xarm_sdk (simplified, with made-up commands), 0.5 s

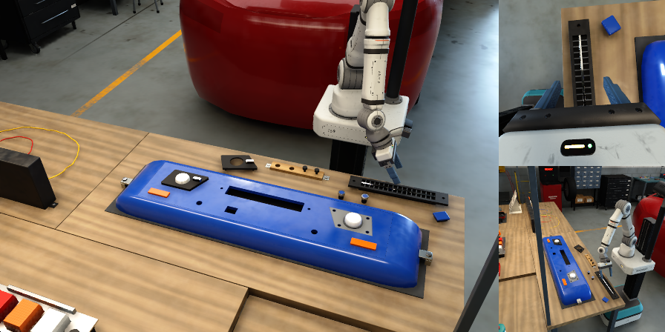R 396 232 92, -2 51 -86, 100 4 0, 78. Base. Camera 1667 212 1060, -73 -30 -62, -36 93 -2
arm.set_servo_cartesian([395.9, 232.0, 92.4, 179.8, -31.0, 92.2])
arm.set_gripper_position(601)
base.move(0.0, 0.0, 0.0)

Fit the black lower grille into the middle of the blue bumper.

arm.set_servo_cartesian([396.6, 237.7, 78.5, 179.9, -31.0, 91.7])
